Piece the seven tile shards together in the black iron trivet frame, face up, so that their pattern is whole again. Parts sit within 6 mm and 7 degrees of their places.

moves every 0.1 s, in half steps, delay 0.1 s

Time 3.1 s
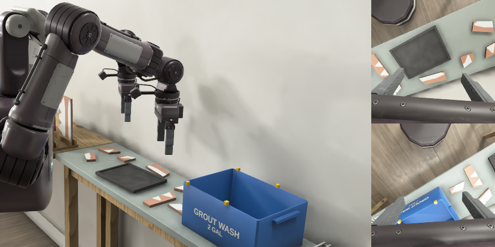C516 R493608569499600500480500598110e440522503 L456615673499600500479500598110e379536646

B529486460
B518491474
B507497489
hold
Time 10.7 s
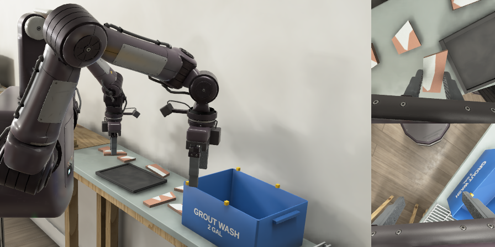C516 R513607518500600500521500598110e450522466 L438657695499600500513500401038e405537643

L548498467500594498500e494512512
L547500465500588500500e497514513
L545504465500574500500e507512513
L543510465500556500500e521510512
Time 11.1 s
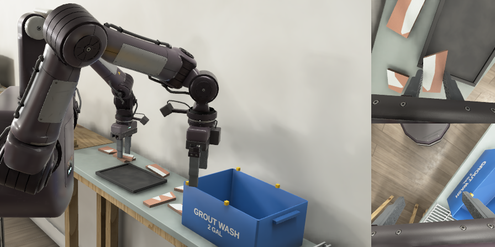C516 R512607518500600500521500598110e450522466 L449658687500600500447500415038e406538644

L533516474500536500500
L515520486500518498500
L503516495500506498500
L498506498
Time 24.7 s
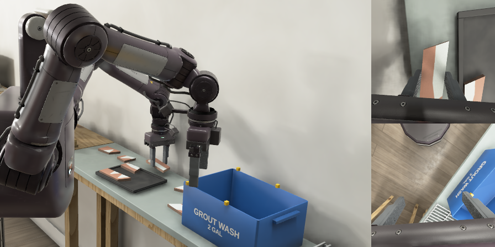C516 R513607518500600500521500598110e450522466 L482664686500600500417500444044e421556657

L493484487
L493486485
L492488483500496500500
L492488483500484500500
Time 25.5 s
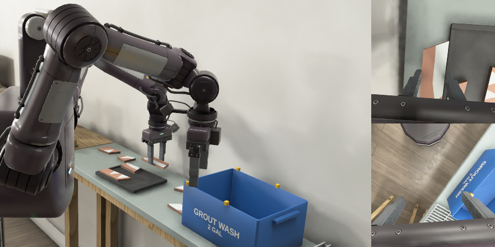C516 R513607518500600500521500598110e450522466 L479659680500600500432500427044e415555657

L492496481500404500500
L492496481500398500500
L490496482500396502500
L490496482500394502500
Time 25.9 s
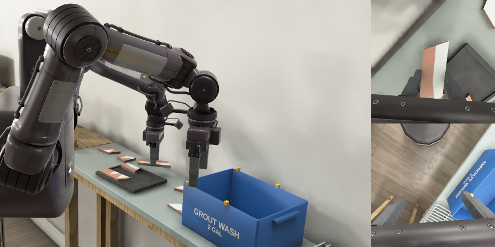C516 R513607518500600500521500598110e450522466 L478659677500600500496500400044e410560660

L490498482500394500500e491512504
L490498482500394500500e492504502
L489498480500394500500e496498499
L491498479500392500500e494506501
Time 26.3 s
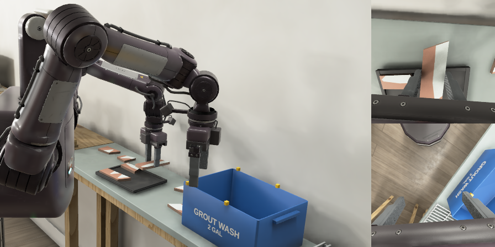C516 R513607518500600500521500598110e450522466 L476659673500600500570500428044e407564661

L490498482500394500500e496500499
L490498482500394500500e494502501
L490500482500396500500e495510503
L492500481500406500500e498500500
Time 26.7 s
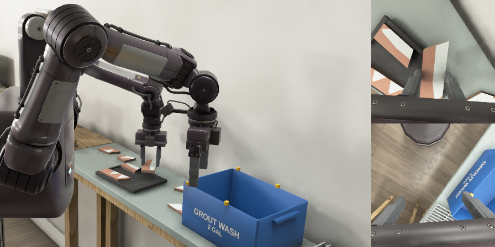C516 R513607518500600500521500598110e450522466 L474659669500600500600500502044e405564661

L490502482500418500500
L490504484500436500500
L493508485500456500500
L496510493500474500500
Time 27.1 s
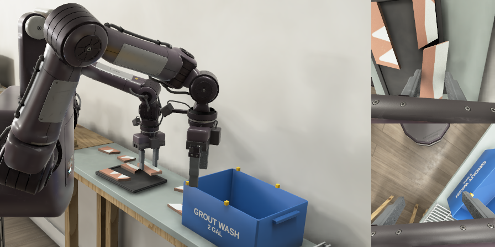C516 R513607518500600500521500598110e450522466 L473660666500600500580500560044e403565661

L497510497500488500500
L497506497
hold
hold
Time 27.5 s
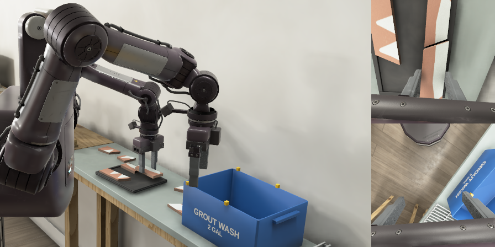C516 R513607518500600500521500598110e451522466 L473663665500600500572500569044e403567662

L498496498500500500500
hold
L498498498
L498502498
L499508496
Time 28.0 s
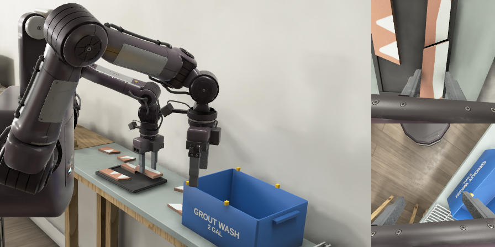C516 R513607518500600500521500598110e450522466 L473663665500600500572500569044e403567662

L499512496
L498512498
L498512498
L498508498
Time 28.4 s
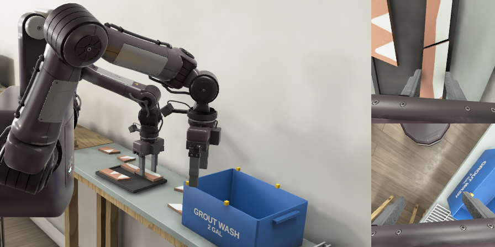C516 R513607518500600500521500598110e450522466 L473666665500600500572500569044e404568662

L498504498
L497500497500500500510
L497500497500500500508
hold
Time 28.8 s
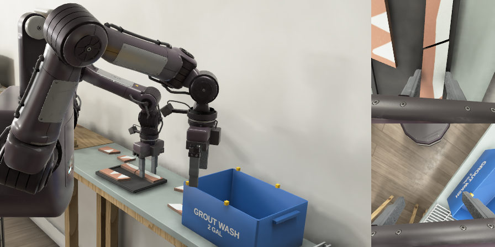C516 R513607518500600500521500598110e450522466 L473667665500600500572500569044e404569663

hold
hold
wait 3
L498482498
L494466501500500500504
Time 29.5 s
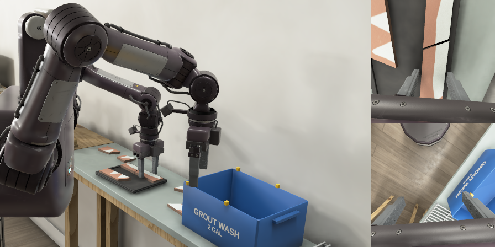C516 R513607518500600500521500598110e451522466 L473667665500600500572500569052e404569663

L484448522
L470444548500498500508
L454460578500496500500
L441484602500494500504
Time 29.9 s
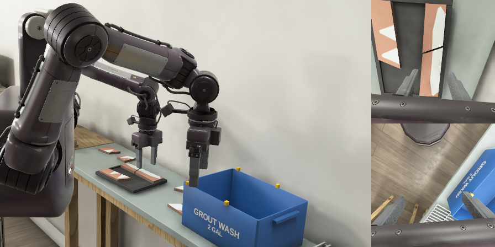C516 R513607518500600500521500598110e450522466 L470658670500600500572500570060e401562660

L437496611500494500500
L437498613500494500500
L439498608502494500500
L441498602502494500500
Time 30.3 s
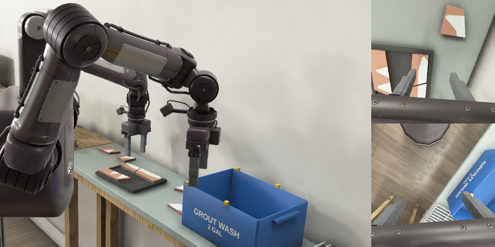C516 R512607518500600500521500598110e451522466 L457656694500600499569501573064e398558658

L447502584502494500500
L459510565502494500500
L478518538
L489520515500498502500
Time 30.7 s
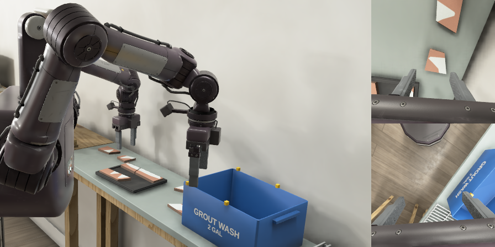C516 R513607518500600500521500598110e451522466 L446657714501600500565500576064e400560659

L496512501
L498502498502498500500
hold
hold
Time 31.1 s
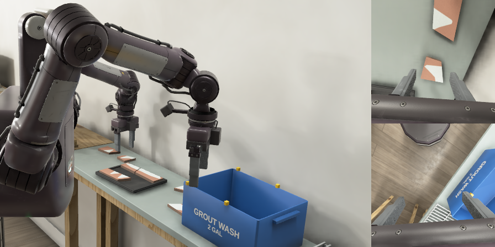C516 R513607518500600500521500598110e451522466 L445660716500600500564500577064e401563660

L499512496
L499526496
L499534496
L497534497
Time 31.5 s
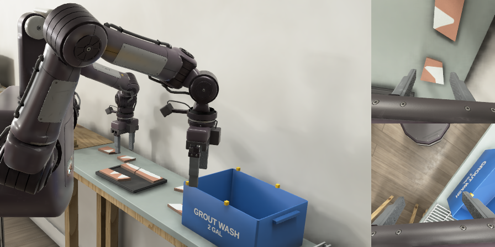C516 R513607518500600500521500598110e451522466 L445663716500600500564500577064e401564661

L497528497
L498516498
L497506497
hold
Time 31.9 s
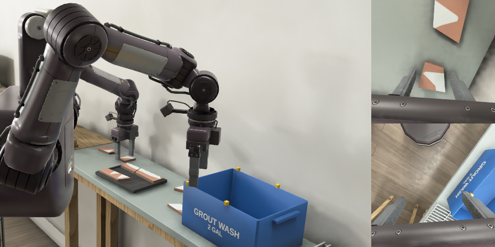C516 R513607518500600500521500598110e451522466 L445670716500600500564500577064e402568662

hold
hold
L500498498500500500460
L498498498500500500460
L497498497500500500460
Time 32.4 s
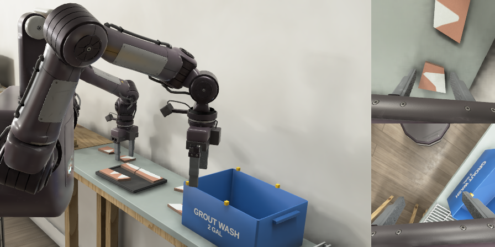C516 R513607518500600500521500598110e451522466 L445670716500600500564500577064e402568662

hold
L497496497500500500460
L498498498500500500460
L498498498500500500490
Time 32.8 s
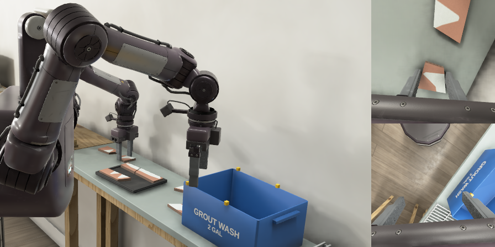C516 R513607518500600500521500598110e451522466 L445670716500600500564500577047e402568662

L497498497500500500490
L497490497500500500490
L498478498
L500462490500508500500
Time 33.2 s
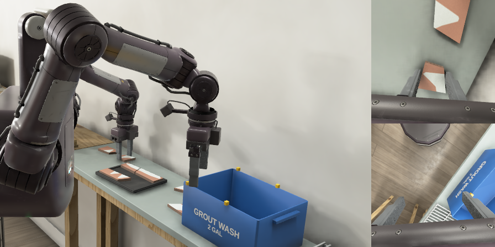C516 R513607518500600500521500598110e451522466 L445669716500600500564500577046e402568662

L499448476500520500500e496456482
L498448455500540500500
L497464433500566500500
L497482423500584498500
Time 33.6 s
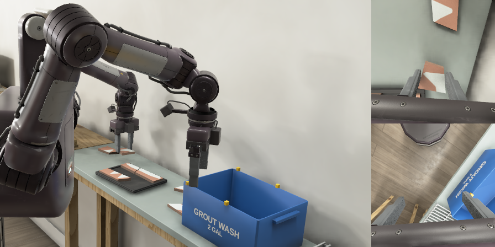C516 R513607518500600500521500598110e450522466 L445660709499600500580500560046e400559658

L496492419500590498500
L497498416500592500500
L497500416500592500500
L499502422498586498500
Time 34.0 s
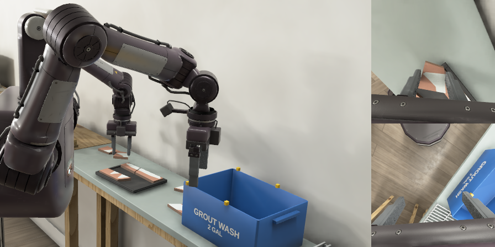C516 R513607518500600500521500598110e450522466 L445659691500600501600500494046e395547651

L499508433498576498500
L497516451500556500500
L499518476500530500500
L498514492500510500500
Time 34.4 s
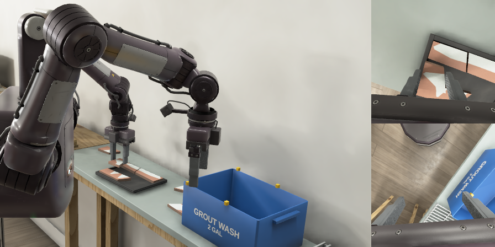C516 R513607518500600500521500598110e450522467 L444661679500600500585500447046e395542646

L498506498500502500500
hold
hold
L497502497
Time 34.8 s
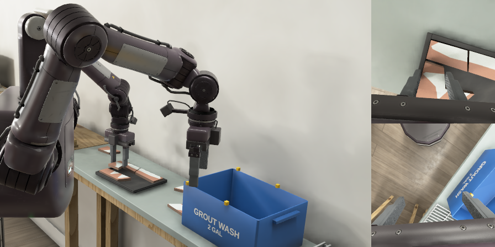C516 R513607518500600500521500598110e450522467 L444663679500600500583500445046e396543647

L498508498
L500512498
L500514498
L498512498
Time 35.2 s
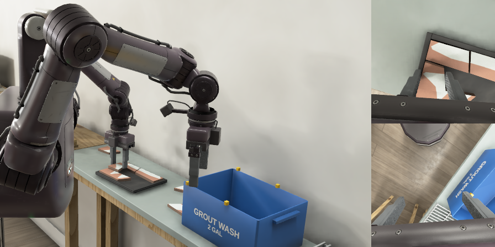C516 R513607518500600500521500598110e450522466 L445665679500600500583500445046e396544648

L498508498
L500504498
L500500498500500500510
L500498498500500498508
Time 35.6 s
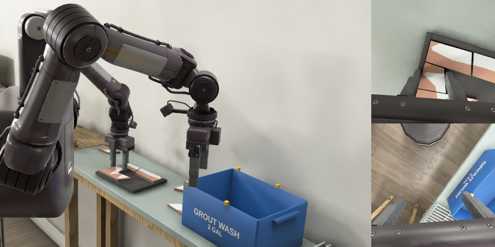C516 R513607518500600500521500598110e450522466 L444667679499600500583500445046e397545649

hold
hold
hold
hold
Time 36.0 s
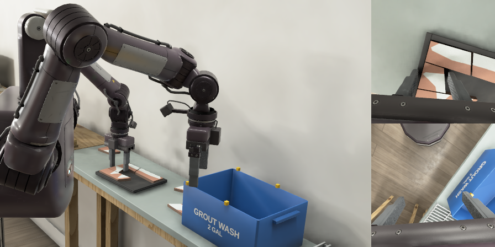C516 R513607518500600500521500598110e450522467 L445667679500600500584500445054e397545649

hold
hold
L498482498
L497464503502498502504
L490448527502486502500
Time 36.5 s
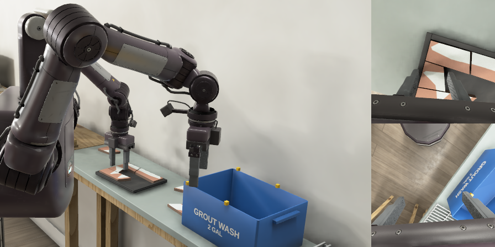C516 R513607518500600500521500598110e450522466 L444665679500600500584500445054e396544649

L480444556500470500508
L468462592500450498500
L461484616500432500511
L459498624498422500500
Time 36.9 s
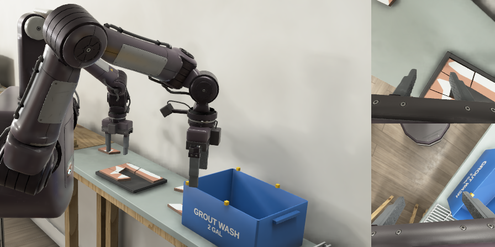C516 R513607518500600500521500598110e450522466 L439656694500600500596500472065e394542647

L459500624500420500500
L458498622502418502500
L461498616502418502500
L465504598502422502500
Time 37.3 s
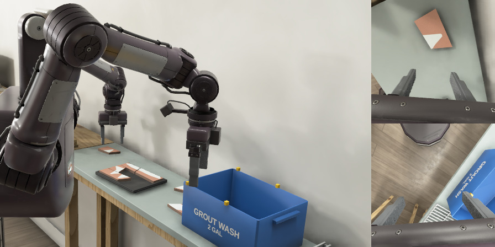C516 R513607518500600500521500598110e450522466 L431656722500600499594500533065e399554656

L473510578502428502500
L482518545502446500500
L489522517502466500500
L495510503
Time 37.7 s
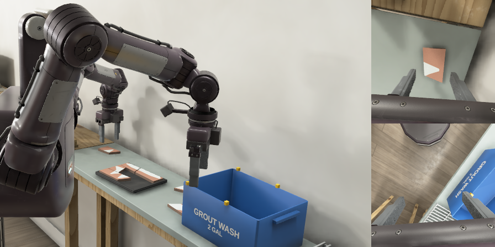C516 R513607518500600500521500598110e450522466 L426659737500600499568500573065e408568662

L498500498500496500500
hold
hold
L499512496502502500500
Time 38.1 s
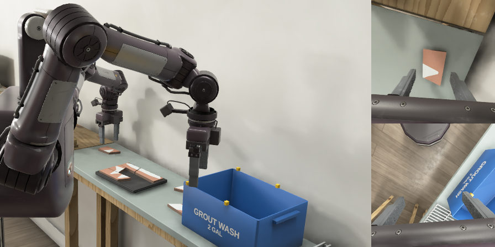C516 R513607518500600500521500598110e450522466 L426660737500600499565501576065e409571663

L499526494
L499534494
L499534496
L497528497
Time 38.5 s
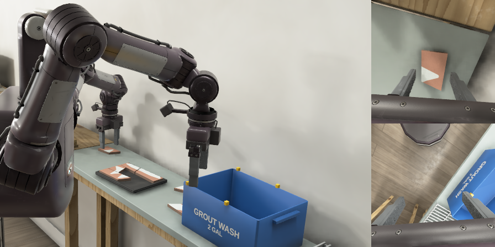C516 R512607518500600500521500598110e450522466 L426667737500600500566500575065e408573664

L497516497
L497506495
hold
hold
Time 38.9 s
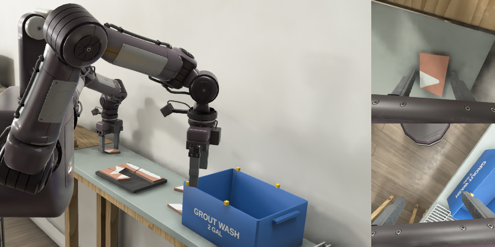C516 R513607518500600500521500598110e450522466 L426670737500600500566500575065e409576664

hold
hold
L499496494
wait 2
L497498495
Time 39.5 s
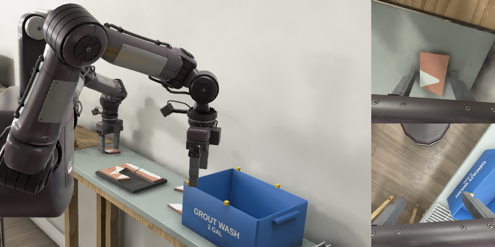C516 R513607518500600500521500598110e450522466 L427670737500600500566500575065e408576664

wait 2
L497498495500500500460
L497498495500500500460
L497496495500500500460
hold
L497496497500500500460
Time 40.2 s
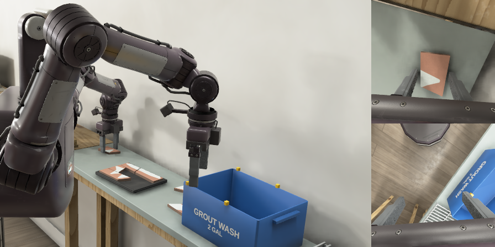C516 R513607518500600500521500598110e450522466 L426670737500600500566500575052e408576664

L497498497500500500490
L497490497500500500490
L499474494500500500490
L503452485502506500500
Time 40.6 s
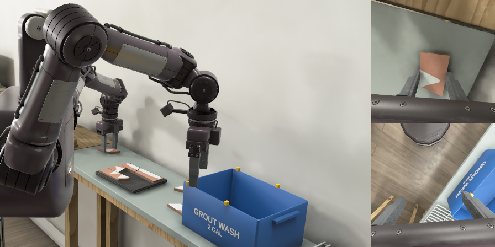C516 R513607518500600500521500598110e450522466 L426669737500600499566501575048e409576664

L507434470502516500500
L515436447500530500500
L524458425498546500500
L529482411498566500500e468438468
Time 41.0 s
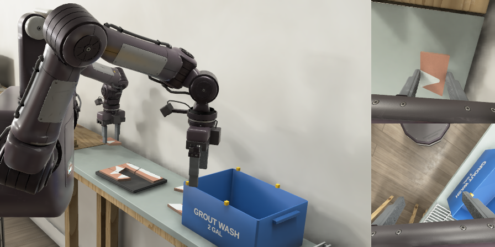C516 R512607518500600500521500598110e450522466 L429657729500600500578500563048e403565661

L531494409500584500500e478442468
L531498409500594498500e487448468
L530498407498600498500
L532498407498602500500
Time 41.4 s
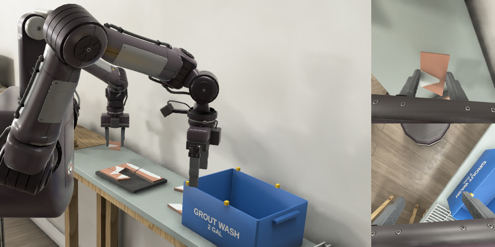C516 R513607518500600500521500598110e450522466 L436656709500600500600500502048e397551653

L532498408500602500500
L532498408500602498500
L532496407498602498500
L531496409498602500500e499484486
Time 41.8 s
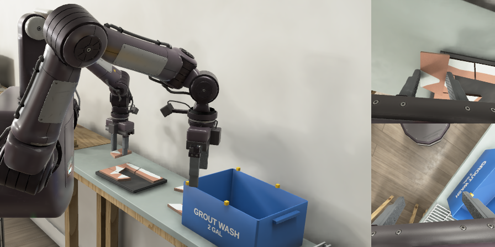C516 R513607518500600500521500598110e450522467 L444656689500600500572500431048e398541646

L531498409500602500500e482504500
L532498408500602498500e477514507
L532498408498602498500e490512509
L531498409498598500500e500512510
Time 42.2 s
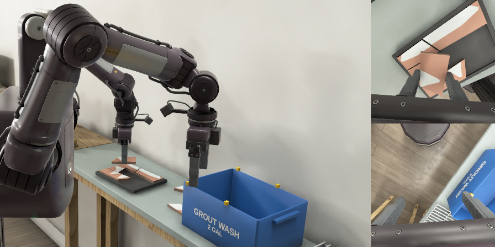C516 R512607518500600500521500598110e450522467 L451656669500600500501500400048e395540644

L531500409500588500500e512506509
L530506415500572498500
L526516424500556500500
L518524445500538500500
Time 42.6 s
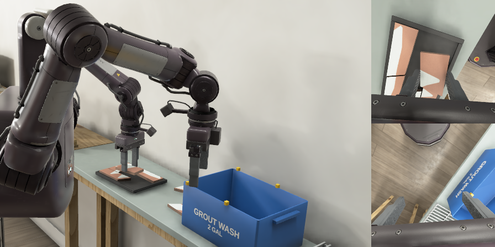C516 R513607518500600500521500598110e451522467 L458657650500600500443500418048e397541646

L506528474498518498500
L500522492498506498500
hold
hold
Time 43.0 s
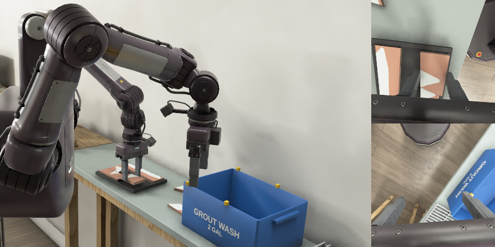C516 R513607518500600500521500598110e450522467 L460663645500600499432500427048e402544649

hold
L500498498
L500502500
L498506500
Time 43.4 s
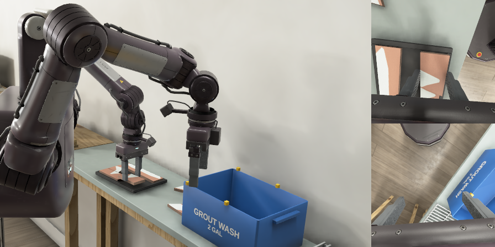C516 R513607518500600500521500598110e450522466 L460663645500600500432500426048e402544650

L498508500
L498512500
L500512498
L500510498
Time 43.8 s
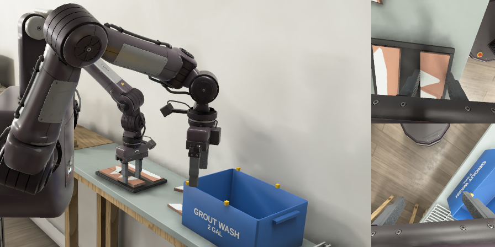C516 R513607518500600500521500598110e450522467 L460666646500600499432500426048e403546651

L500506498
L498502498
L498500498502500500510
L498500498502502500508
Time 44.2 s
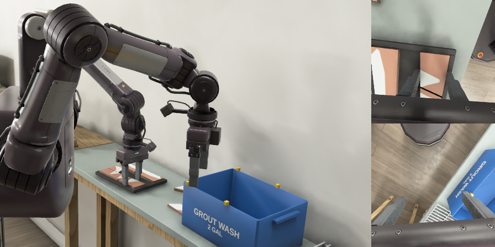C516 R513607518500600500521500598110e450522467 L460667646500600500432500426048e404547652

hold
hold
hold
hold
